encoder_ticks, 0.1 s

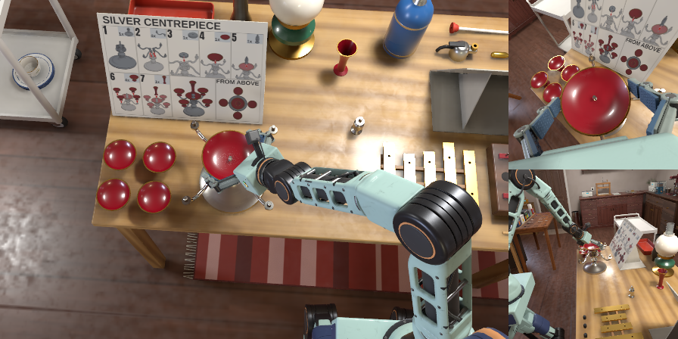R joints -27 25 18 121 7 -11 -17, 461 421 181, 47 53 -71, 76 -66 1, 138. Torso joints 340. Base. Camera -19 340 1381, 35 1 -94, 5 -100 1
1743,2337,2251,3429,2131,1928,1854,138,340,0,0,2048

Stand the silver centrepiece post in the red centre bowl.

1742,2333,2250,3431,2133,1930,1855,138,340,0,0,2048
